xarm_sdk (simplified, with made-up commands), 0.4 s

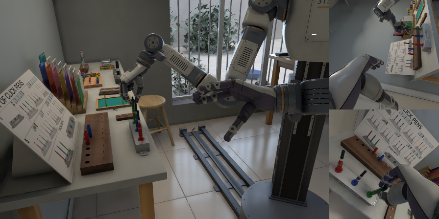R 328 -645 129, 0 1 -100, 69 -72 0, 7, tips 16 36 124, 23 58 125, 7 58 125, -10 40 62, -21 39 56. L 563 -299 208, 48 -71 -52, 51 71 -49, 96, tips 15 12 123, 21 -106 124, 4 -106 125, -13 -107 122, -28 -104 102. Base. Camera 1085 -207 453, -85 -35 -39, -36 93 -4
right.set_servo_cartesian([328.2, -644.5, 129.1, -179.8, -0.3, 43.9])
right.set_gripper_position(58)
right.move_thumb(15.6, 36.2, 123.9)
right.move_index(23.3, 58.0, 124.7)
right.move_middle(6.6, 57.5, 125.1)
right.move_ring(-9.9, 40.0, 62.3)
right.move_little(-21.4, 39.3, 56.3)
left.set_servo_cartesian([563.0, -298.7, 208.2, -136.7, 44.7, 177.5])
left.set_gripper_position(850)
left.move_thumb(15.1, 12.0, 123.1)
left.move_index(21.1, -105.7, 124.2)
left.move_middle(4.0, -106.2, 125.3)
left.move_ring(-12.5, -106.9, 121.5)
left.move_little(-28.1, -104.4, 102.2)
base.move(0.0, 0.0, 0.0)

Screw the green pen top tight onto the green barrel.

right.set_servo_cartesian([329.3, -644.7, 128.9, -179.6, 0.2, -6.8])
right.set_gripper_position(0)
right.move_thumb(15.7, 44.3, 121.9)
right.move_index(23.3, 55.4, 123.7)
right.move_middle(6.0, 53.1, 123.1)
right.move_ring(-9.8, 41.1, 58.1)
right.move_little(-21.1, 40.3, 53.7)
left.set_servo_cartesian([563.4, -298.5, 208.1, -136.7, 44.7, 177.5])
base.move(0.1, 0.1, 0.0)
